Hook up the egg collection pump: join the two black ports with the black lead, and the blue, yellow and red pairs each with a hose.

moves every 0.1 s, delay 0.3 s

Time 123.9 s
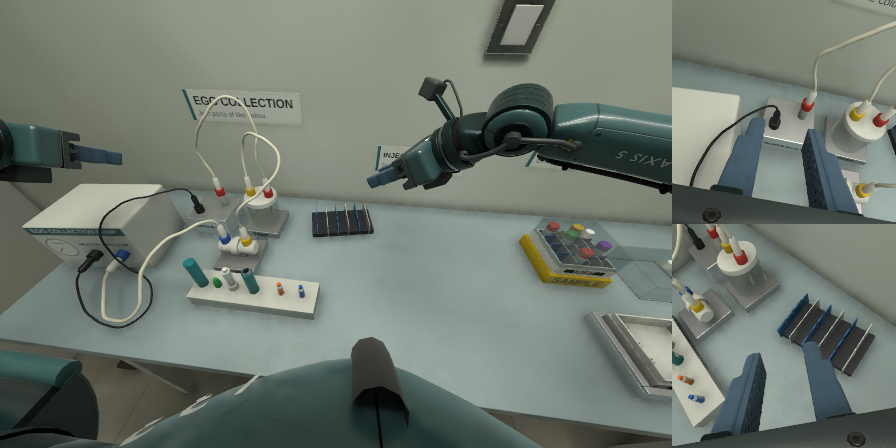C544 R518565341442566548564501577030e613531273 L402552339510558581599500488031e365550233

hold
hold
hold
hold
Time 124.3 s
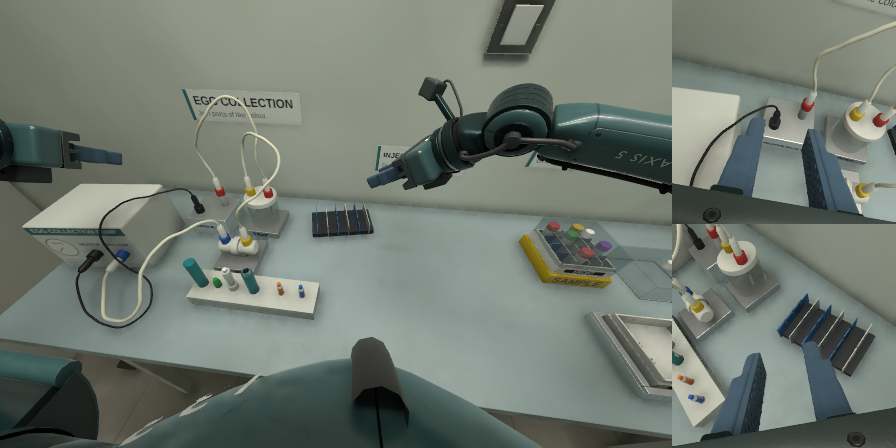C544 R518565341442566548564501577030e613531273 L402552339510558581599500488031e365550233

done
